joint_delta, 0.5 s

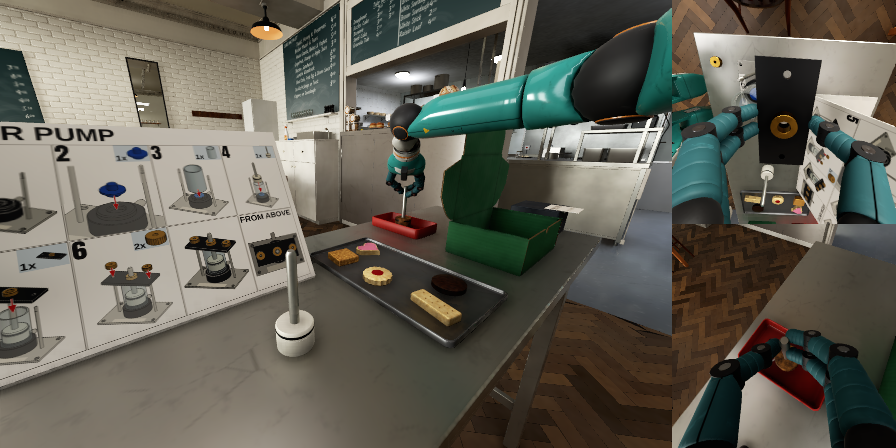R joints 65 69 -55 60 -136 65 -19, 621 -638 120, 41 -58 -70, -83 -56 -2, 3, tips 0 -11 146, 12 10 146, -12 9 146. L joints 91 57 -60 98 -83 101 62, 461 165 208, -1 0 -100, 100 0 -1, 53, tips 0 35 145, 12 -34 146, -12 -34 146. Torso joints 483. Base. Head -37 17. Camera 182 -56 234, 76 -58 -29, -60 -80 0

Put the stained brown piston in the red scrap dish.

R501501500502501501500521t500487500i500515500m500514501 L501500501501500501501485t500483496i500514497m500514497 B500500500
